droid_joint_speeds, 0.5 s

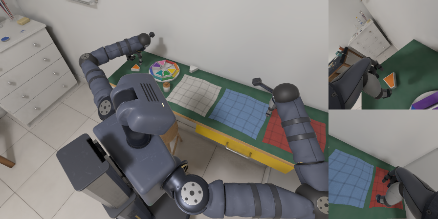R joints 100 50 -75 103 72 -88 51, 575 -220 998, 0 0 -100, 100 0 0, 25, tips 15 19 125, 15 75 126, 7 44 74, -10 40 66, -21 39 60. L joints 123 81 -118 100 61 -114 116, 419 582 900, 0 3 -100, 28 -96 -3, 40, tips 15 -9 124, 15 -84 126, 6 -43 74, -10 -40 66, -21 -39 59. Torso joints 537. Base. Camera -58 -277 1643, 37 47 -80, 74 -67 -5

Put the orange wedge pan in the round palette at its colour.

[0.00, 0.00, 0.00, 0.00, 0.00, 0.00, 0.00, 0.73, 0.000, 0.000, 0.000, 0.000, 0.000, 0.000, 0.000, 0.000, 0.000, 0.000, 0.000, 0.000, 0.000, 0.000, 0.000, -0.08, 0.04, -0.02, 0.02, -0.03, 0.09, 0.04, 0.59, 0.000, 0.000, 0.000, 0.000, 0.000, 0.000, 0.000, 0.000, 0.000, 0.000, 0.000, 0.000, 0.000, 0.000, 0.000, 0.000, 0.000, 0.000, 0.000]
